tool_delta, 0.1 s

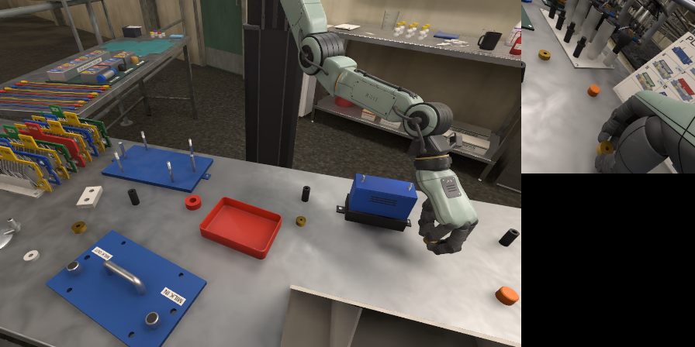R 394 470 377, -1 100 1, 27 1 -96, 15, tips 19 38 148, 30 71 150, 7 72 150, -13 52 67. Camera 518, 1 62 79, 100 -2 0

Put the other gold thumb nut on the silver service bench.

R501500520499500500485t501515496i498492497m500493497r500500501
